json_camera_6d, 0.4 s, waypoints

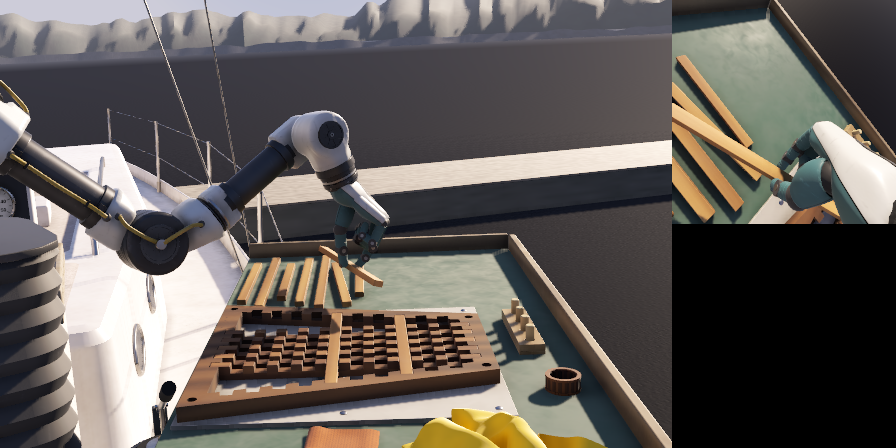R 28 61 1433, -22 97 15, 94 16 31, 4, tips 15 33 125, 16 59 125, 7 44 64, -10 42 57, -22 42 52. Base. Camera 448, -5 -98 -21
{"arm": {"position": [0.028, 0.061, 1.433], "rotation": [-0.275, -0.204, 0.940, 0.937, 0.162, 0.309], "gripper": 0.004, "thumb": [0.015, 0.033, 0.125], "index": [0.016, 0.059, 0.125], "middle": [0.007, 0.044, 0.064], "ring": [-0.010, 0.042, 0.057], "little": [-0.022, 0.042, 0.052]}, "base": [0.000, 0.000, 0.000]}

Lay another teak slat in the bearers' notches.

{"arm": {"position": [0.030, 0.062, 1.434], "rotation": [-0.274, -0.204, 0.940, 0.937, 0.163, 0.308], "gripper": 0.000, "thumb": [0.016, 0.042, 0.122], "index": [0.017, 0.052, 0.123], "middle": [0.007, 0.044, 0.064], "ring": [-0.010, 0.041, 0.057], "little": [-0.021, 0.042, 0.052]}, "base": [-0.008, 0.000, -0.031]}
